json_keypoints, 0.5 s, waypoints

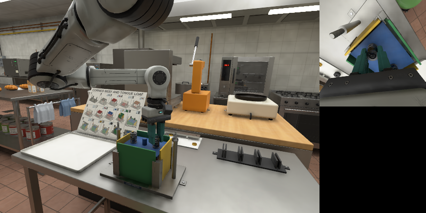R 557 54 151, 0 0 -100, -84 55 0, 25. Base. Camera 43 -169 400, 90 37 -22, 39 -92 3
{"arm": {"points": [556.8, 54.0, 270.6, 575.6, 41.2, 150.6, 537.6, 65.9, 150.6]}, "base": [0.0, 0.0, 0.000]}

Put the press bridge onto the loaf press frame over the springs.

{"arm": {"points": [556.6, 53.7, 271.1, 581.0, 37.3, 151.1, 532.0, 69.2, 151.0]}}
